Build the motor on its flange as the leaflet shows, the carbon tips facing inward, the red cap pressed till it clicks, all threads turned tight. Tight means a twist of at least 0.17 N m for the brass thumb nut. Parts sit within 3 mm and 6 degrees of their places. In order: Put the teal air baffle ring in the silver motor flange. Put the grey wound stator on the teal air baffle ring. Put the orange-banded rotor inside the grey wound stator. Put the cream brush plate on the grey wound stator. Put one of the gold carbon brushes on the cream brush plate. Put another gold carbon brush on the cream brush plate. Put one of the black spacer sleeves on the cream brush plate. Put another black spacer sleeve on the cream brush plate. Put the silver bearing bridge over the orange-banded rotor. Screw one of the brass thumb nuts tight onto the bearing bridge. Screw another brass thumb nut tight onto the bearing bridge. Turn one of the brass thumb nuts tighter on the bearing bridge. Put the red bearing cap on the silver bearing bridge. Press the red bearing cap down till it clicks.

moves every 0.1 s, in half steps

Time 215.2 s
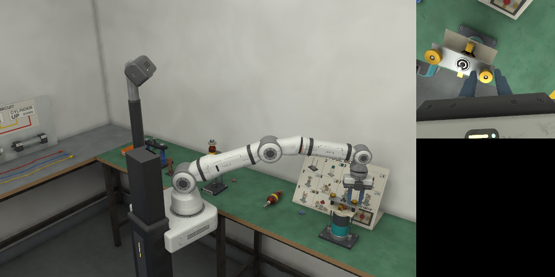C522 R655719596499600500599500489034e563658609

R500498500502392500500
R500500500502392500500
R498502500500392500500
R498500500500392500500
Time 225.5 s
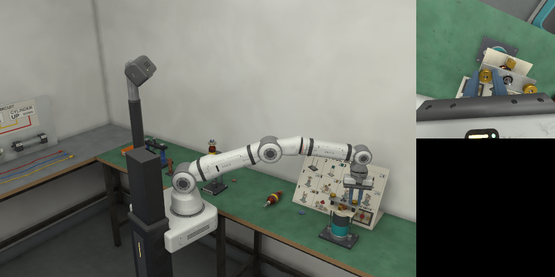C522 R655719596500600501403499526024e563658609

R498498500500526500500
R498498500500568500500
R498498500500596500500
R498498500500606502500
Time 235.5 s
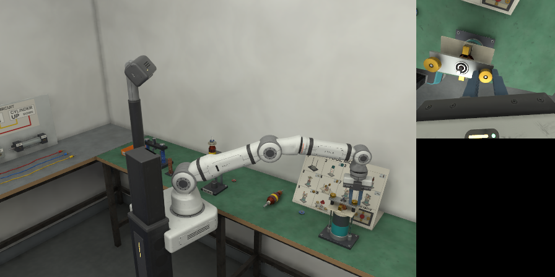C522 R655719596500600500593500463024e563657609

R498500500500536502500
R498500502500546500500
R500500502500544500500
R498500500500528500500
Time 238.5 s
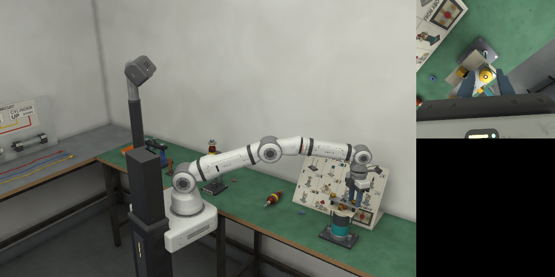C522 R655719596499600500521500402041e563658609

R495464505500490500500
R493476505500474500500
R493490505500464500500
R493494507500462500500
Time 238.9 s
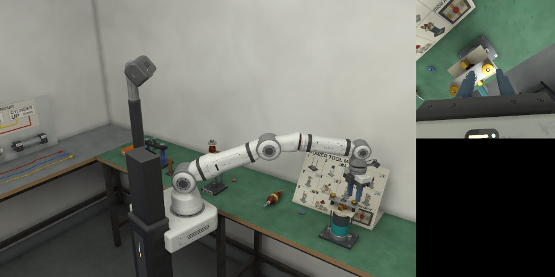C522 R653713597499600500533500406041e562654610

R493494507500460500500
R493494505500460500500
R493494505500460500500
R493496505500462500500
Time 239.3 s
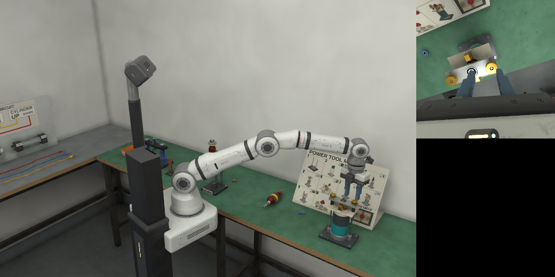C522 R652712598499600500561500421041e560651610

R495496507500462500500
R495494505500460500500
R493496505502460500500
R493496505502462500500
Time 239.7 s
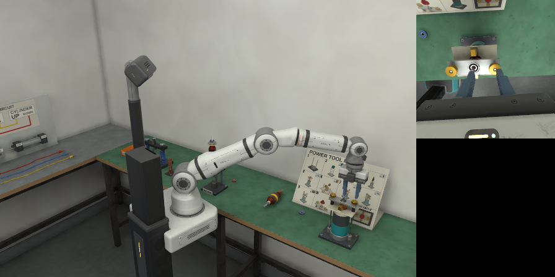C522 R651711599499600500581500441041e559648611

R493496505500462500500
R493496507500460500500
R493496505500460500500
R495496505500462500500
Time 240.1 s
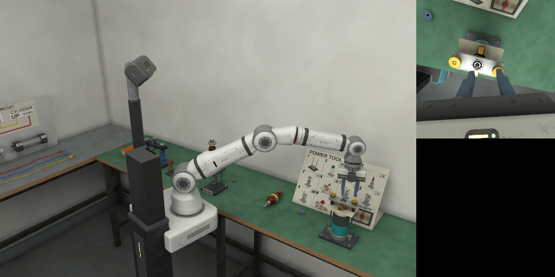C522 R649711601500600500594500467041e557646611

R495498505500462500500
R493498505500460500500
R493496505500460500500
R493496505500462500500
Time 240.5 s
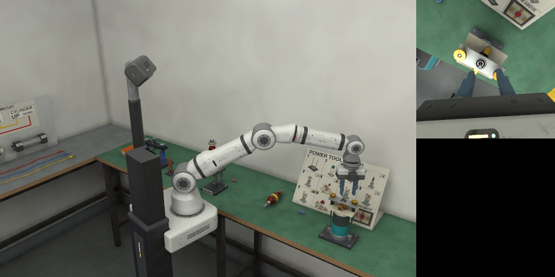C522 R648710601500600500600500491041e556644612

R495498505500462500500
R495498505500462500500
R493496505500460500500
R493496505500460500500
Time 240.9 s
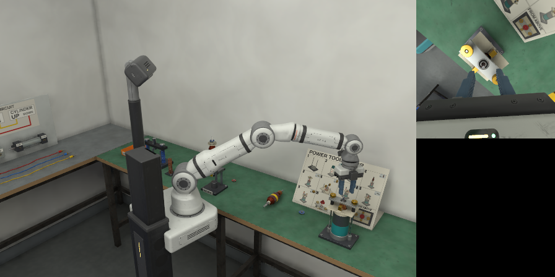C522 R647710603500600500597500523041e555642613

R493496505500462500500
R495498505500462500500
R495498505500462500500
R493498505500460500500
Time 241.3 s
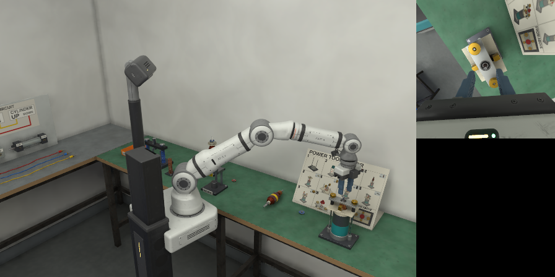C522 R646709604500600500589500546041e554640613

R495498503500470500500
R498498502500484500500
hold
hold
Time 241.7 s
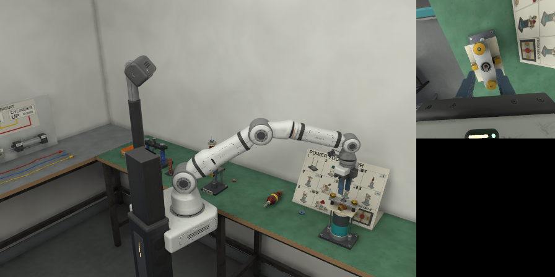C522 R645709604500600500579500562041e553639613

R498500502500486500500
R495498505500470500500
R493498507500462500500
R493498505500460500500
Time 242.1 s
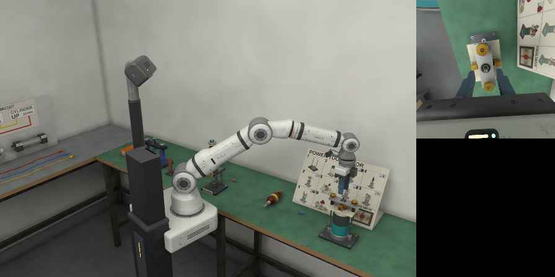C522 R645709605500600500570500572041e553638614

R493500505500460502500
R493498505500460502500
R493498505500462500500
R493498505500462500500
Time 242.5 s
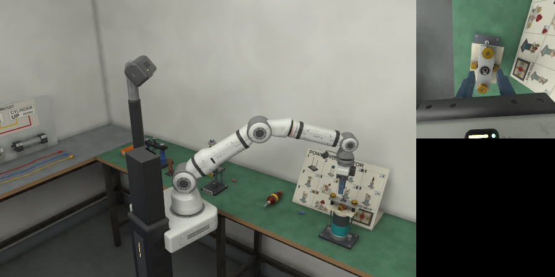C522 R643709606499600500543500590041e552637614

R493498505500462500500
R495500505500460500500
R495500505500460500500
R493500505500462500500
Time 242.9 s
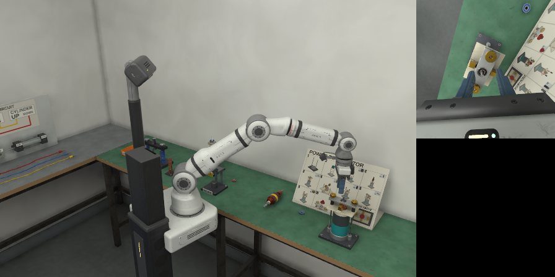C522 R642709607499600500515500599041e551635615

R493500505500462500500
R493498505500460500500
R493498505500460500500
R493500505500462500500
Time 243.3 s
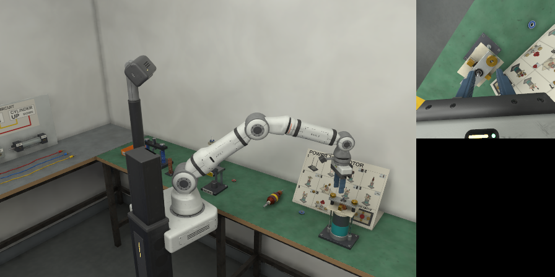C522 R641709608500600500490500600041e549633616

R493502507500462500500
R493502507500462500500
R493502507500460500500
R493502505500460500500
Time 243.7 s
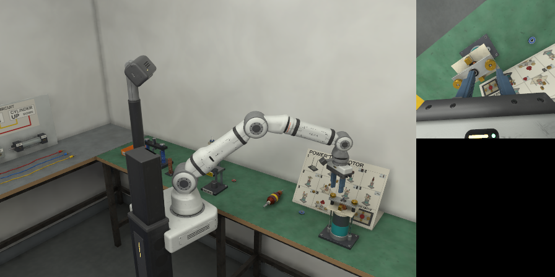C522 R639709610500600500460500591041e548632616

R495502505500462500500
R493504505500462500500
R493504507500460500500
R493506505500460500500
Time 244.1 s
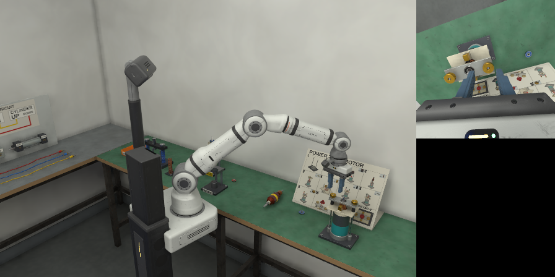C522 R638710610500600500438500579041e547631617

R495508505500462500500
R495512503500464500500
R495524503500474500500
R498538502500486500500
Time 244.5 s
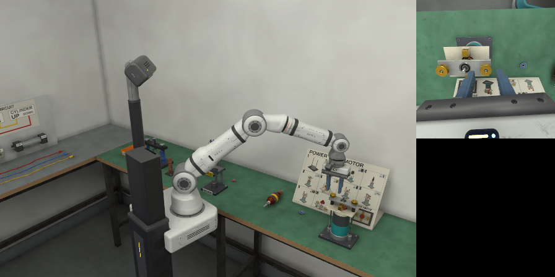C522 R636713611500600500418500558041e547630617

R500540502
R500530500
R498514500500500500500
hold
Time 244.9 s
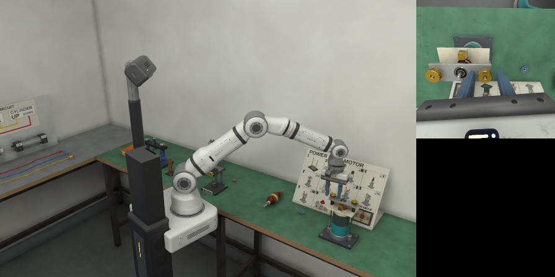C522 R636719612500600500417500556041e548632617

hold
R500498500500500500460
hold
hold
R500500500
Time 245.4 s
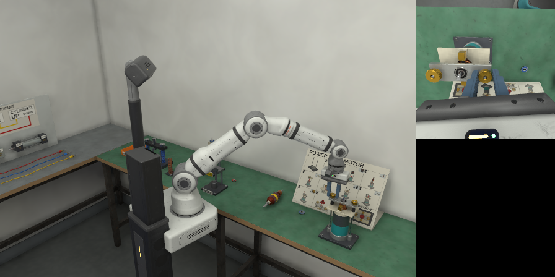C522 R637719611500600500417500556025e548632617

hold
hold
R498500502500504500500
R498500502500528500500
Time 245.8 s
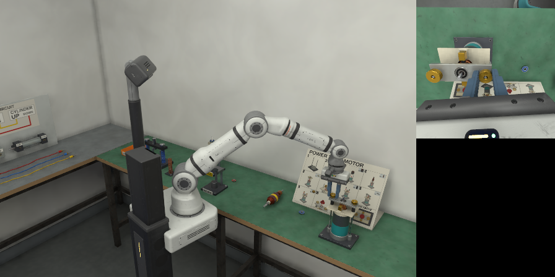C522 R637719611500600500418500557024e548632617

R498500502500554500500
R498500502500568500500
R498500502500572500500
R498500502502576500500
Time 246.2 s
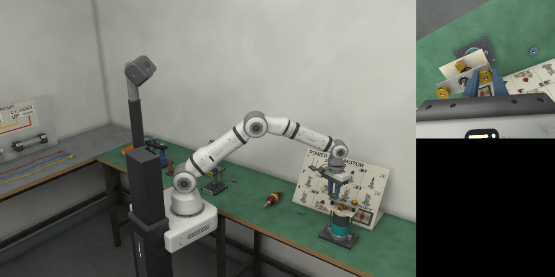C522 R637719611500600500449500586024e548632617

R500500502502580500500
R500500502500584500500
R500500502500580500500
R498500502500552500500
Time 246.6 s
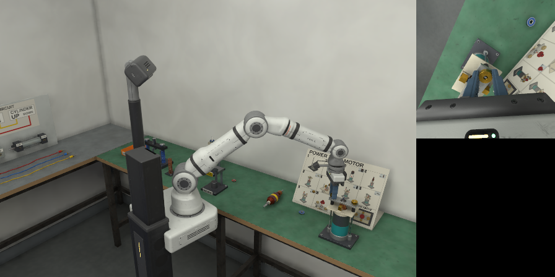C522 R637719611500600500508500600024e548632617

hold
hold
R500500500
R500500500500504500500
R500500500500518500500
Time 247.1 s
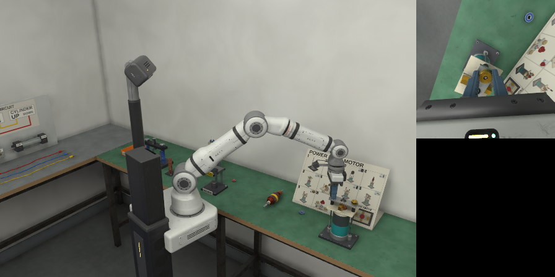C522 R636719611500600500512500599024e548632617

R500500500502536500500
R500500500502544500500
R500500500500542500500
R500500500500528500500
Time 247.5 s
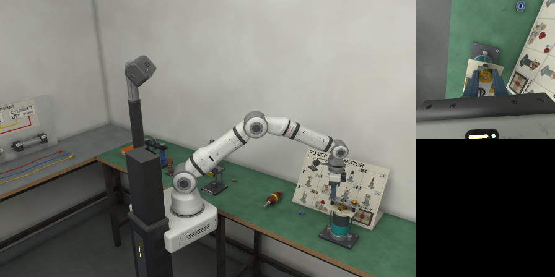C522 R637719612500600500539500592024e548632617

hold
R500500500500504500500
hold
hold
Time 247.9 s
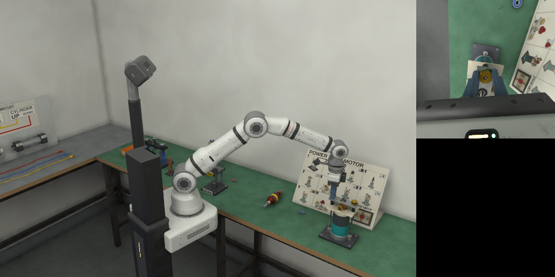C522 R636719612500600500544500590024e548632617

R500500500500518500500
R500500500500538500500
R500500500500546500500
R500500500500544500500
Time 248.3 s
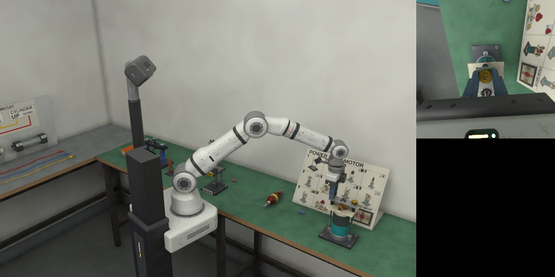C522 R637719612500600500564500577024e548632617

R500500500500528500500
hold
R498500500500502500500
hold
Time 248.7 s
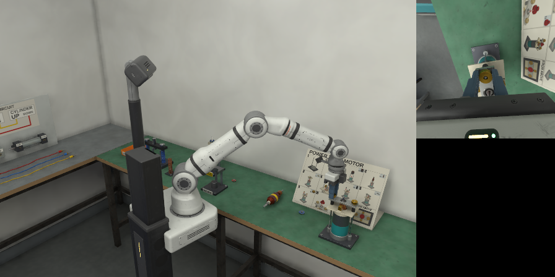C522 R637719612500600500570500571024e548632617

R498500500500504500500
R498500500500516500500
R500500500500532500500
R500500500500540500500
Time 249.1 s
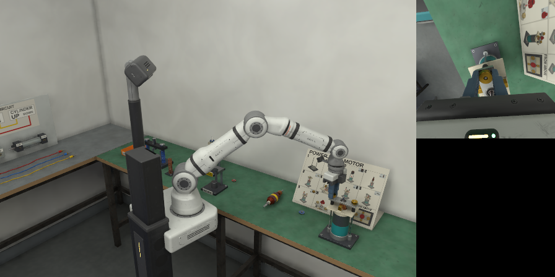C522 R636719612500600500578500563024e548632617

R500500498500540500500
R498500500500532500500
R500500500500486500500
hold
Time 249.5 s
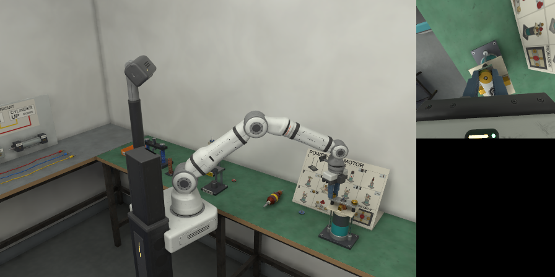C522 R637719612500600500584500555024e548632617

hold
hold
hold
R500500500500526500500
R500500500500554500500
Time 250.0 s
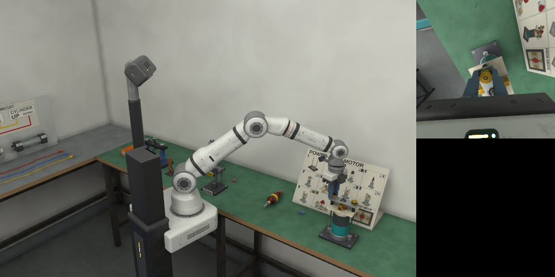C522 R637719612500600500584500555024e548632617

R500500500500570500500
R500500500500566500500
R500498500500542500500
R498498500500518500500
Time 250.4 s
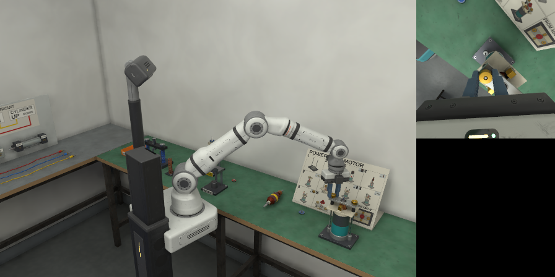C522 R637719612500600500599500513024e548632617

hold
hold
R498498500500500500517
hold
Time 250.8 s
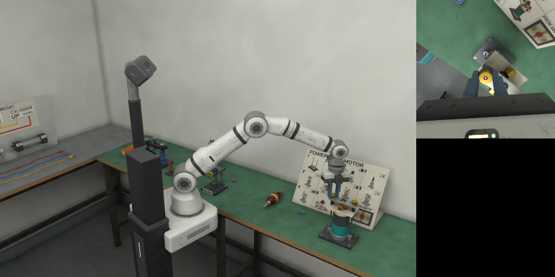C522 R637719612500600500600500509027e548632617

hold
hold
R500498500
R498484502
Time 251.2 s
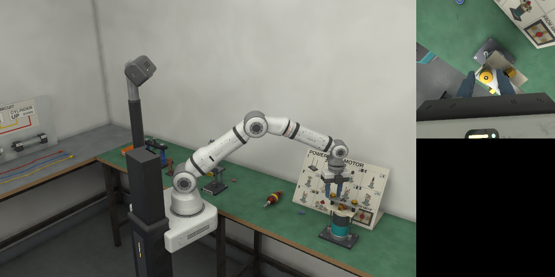C522 R636719612500600500600500509041e548632617

R493468507500498500500
R475464526500496500500
R453472544500492500500
R436476561500488498500
